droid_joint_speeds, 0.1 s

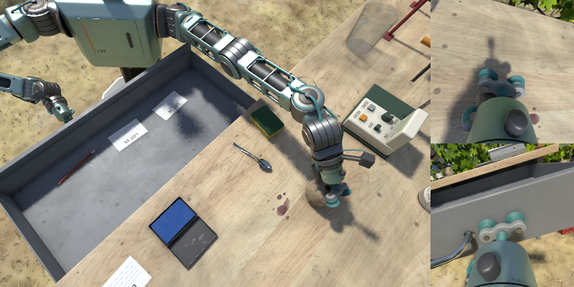R joints 91 55 45 145 -50 37 51, 463 -110 58, 78 62 -10, 63 -78 1, 40. L joints 115 30 -32 15 -23 -44 -151, 755 680 227, 63 40 -67, 57 -82 5, 40. Torso joints 391. Camera 910 326 848, -44 6 -89, 2 100 6

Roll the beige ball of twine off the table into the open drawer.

[-1.27, 0.46, 1.81, 0.02, 1.15, -0.04, 0.23, 0.00, -0.05, 0.03, 0.24, -0.14, 0.21, -0.21, -0.09, 0.00, -0.015]
